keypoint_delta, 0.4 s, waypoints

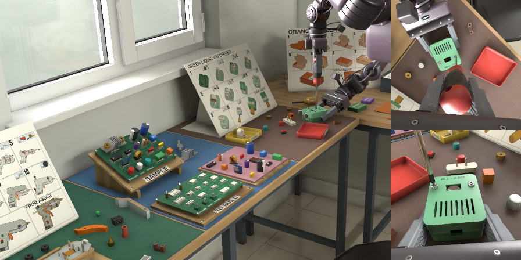R 441 721 1983, -81 45 -38, -42 1 91, 66. L 428 522 1949, 1 100 -1, -3 -1 -100, 33. Base. Camera 1478, -2 36 93, 100 6 0

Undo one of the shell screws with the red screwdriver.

R500500500496500509505500491 L501501500498499509500499489 B500500500
